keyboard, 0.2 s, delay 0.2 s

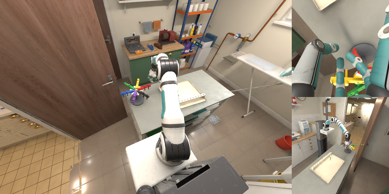R 83 709 802, 0 100 8, -89 4 -46, 23, tips 0 -18 145, 112 -37 130, 12 16 145, -12 17 146, -112 -36 130. Base. Camera 933, 0 78 63, 100 0 0

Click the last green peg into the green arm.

> d51 f19 s15 q4 z3
